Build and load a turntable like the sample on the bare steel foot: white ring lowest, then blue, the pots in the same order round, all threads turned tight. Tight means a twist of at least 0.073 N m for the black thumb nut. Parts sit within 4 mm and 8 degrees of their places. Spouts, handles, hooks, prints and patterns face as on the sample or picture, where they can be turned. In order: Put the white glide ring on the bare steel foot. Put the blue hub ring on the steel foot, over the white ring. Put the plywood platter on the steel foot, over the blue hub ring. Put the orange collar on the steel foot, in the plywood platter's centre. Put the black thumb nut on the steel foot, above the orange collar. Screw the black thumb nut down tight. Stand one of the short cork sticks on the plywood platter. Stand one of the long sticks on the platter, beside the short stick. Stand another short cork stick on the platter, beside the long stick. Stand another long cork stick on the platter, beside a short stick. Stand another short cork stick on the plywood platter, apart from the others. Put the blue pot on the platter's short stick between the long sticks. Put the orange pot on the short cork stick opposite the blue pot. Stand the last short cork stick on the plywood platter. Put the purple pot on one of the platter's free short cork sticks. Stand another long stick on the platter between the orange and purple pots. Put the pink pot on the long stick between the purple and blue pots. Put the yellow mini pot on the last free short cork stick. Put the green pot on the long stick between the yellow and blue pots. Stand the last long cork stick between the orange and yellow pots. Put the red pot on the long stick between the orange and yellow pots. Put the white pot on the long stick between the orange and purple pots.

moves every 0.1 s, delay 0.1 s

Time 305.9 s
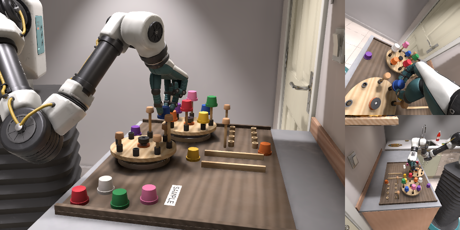C516 R497555463501600500552500585024t515526624i524566625m506565625r490542559l479541554e431558415

hold
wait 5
R500499502
hold
R500499502
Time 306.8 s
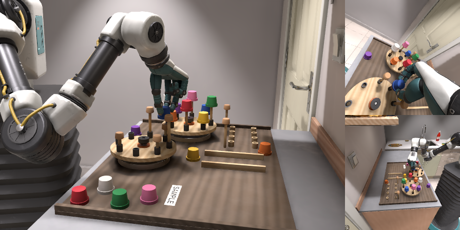C516 R497555463501600500553500585024t515526624i524566625m506565625r490542559l479541554e431558416

hold
hold
R500502501
R501507500
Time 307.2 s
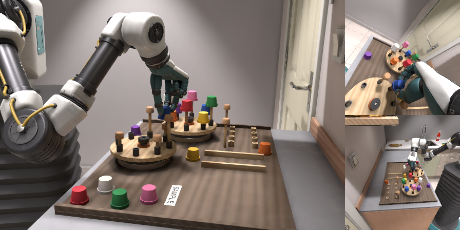C516 R498556463501600500553500585024t515526624i524566625m506565625r490542559l479541554e431558416

R501510501
R500512501500500500500
R499512501
R499511501
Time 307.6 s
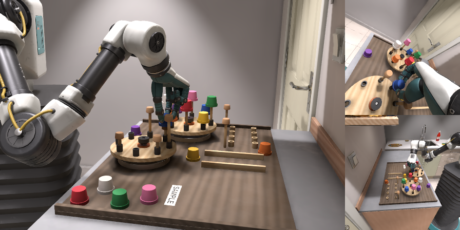C516 R498561463500600500553500585024t515526624i524566625m506565625r490542559l479541554e428561417

R500509501
R500506502
R499503502
R499501501t500504499r500500501
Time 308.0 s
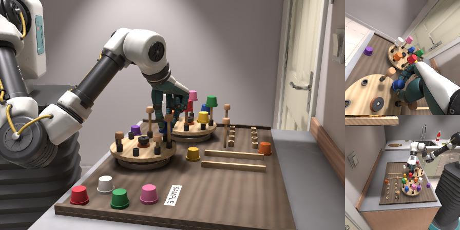C516 R498565463500600500553500585024t515526624i524566625m506565625r490542559l479541554e427563419

Rt500501500i500499500m500499500r500500501
Rt500499500i500501500m500501500r500500499
Rt500497500i500504500m500504500r500500499
Rt500495500i500506500m500506500
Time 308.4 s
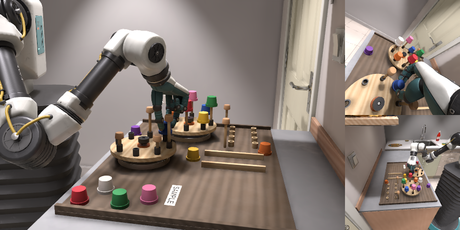C516 R498565463500600500553500585027t515525624i524567625m506566625r490542559l479541554e427562418

Rt500494500i500507500m500508500r500499503l500500502
Rt500496500r500499505l500500503
hold
R500497501r500499503
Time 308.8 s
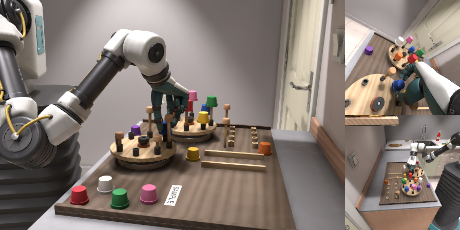C516 R498565463500600500553500585040t515520624i524574625m506574626r491541563l479541556e427562418

R501492501500501500500r500500502l500500502
R504486501
R509476501500503500500r500500502
R516470502500505500500l500499501
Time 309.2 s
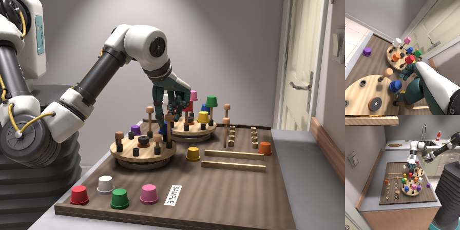C516 R500559463500600501555499584040t515519624i524574625m506574626r491541565l478541558e431561419

R527474503500508500500
R536483503500511500500l500499501
R542496503500513500500
R547506504499515500500
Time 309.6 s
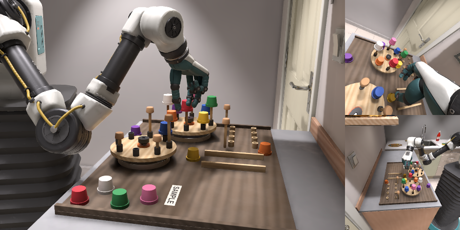C516 R515552463500600501567499574040t515519624i524574625m506574626r491540566l478539559e446560436

R548511504499515500500
R548513503499515499500
R547515502499515499500
R547516503499515499500
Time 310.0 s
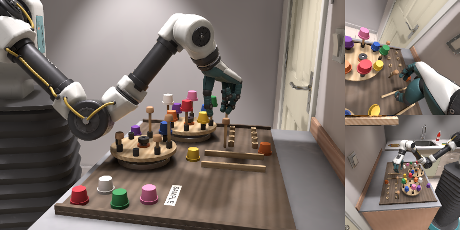C516 R536558464499600501582500557040t515519624i524574625m506574626r491540566l478539559e455557452

R548517503499515499500
R546518503499515499500
R542519502499514498500
R535518502499511498500
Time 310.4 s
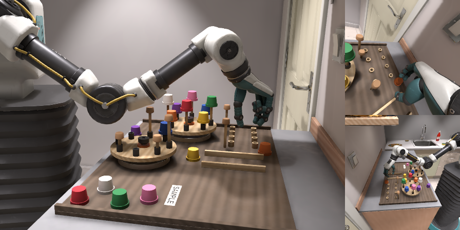C516 R557566465499600501592500539040t515519624i524574625m506574626r491540566l478539559e463548462

R523514501499508499500
R512510501499505499500
R505505500
hold
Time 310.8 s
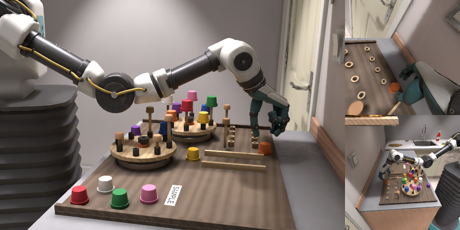C516 R564572466499600500595500531040t515519624i524574625m506574626r491540566l478539559e466544464

hold
hold
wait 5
R498498500
hold
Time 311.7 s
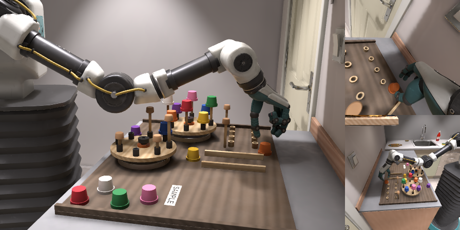C516 R564572465500600500595500531040t515519624i524574625m506574626r491540566l478539559e466545464

hold
hold
R499504501
R498510501
R498513501
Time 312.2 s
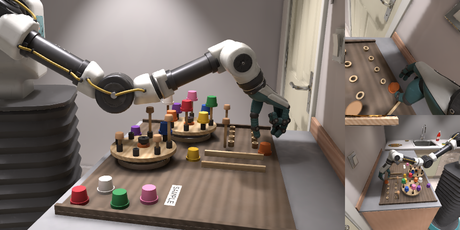C516 R564573465500600500595500531040t515519624i524574625m506574626r491540566l478539559e465545464

R498512501
R498510501
R498507501t500505500i500495500m500495500
R499503501
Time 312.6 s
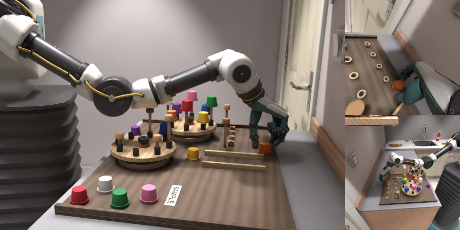C516 R564579465500600500595500531040t515519624i524574625m506574626r491540566l478539559e464547464

R499501501t500505500i500495500m500495500
Rt500505500i500495500m500494500
Rt500504500i500495500m500495500
Rt500504500i500495500m500494500
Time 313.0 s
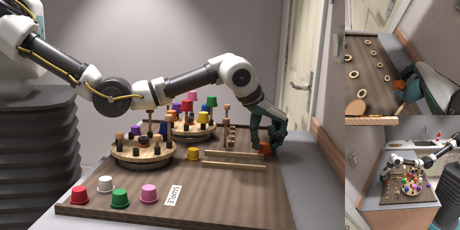C516 R564580465500600500595500531026t515526625i524567625m506567626r491540566l478539559e464547464

Rt500500499i500494500m500499500
Rt500504499i499499500m500498499
Rt501509498i499498499m500497498r499500498l501500498
Ri499499499r500500497
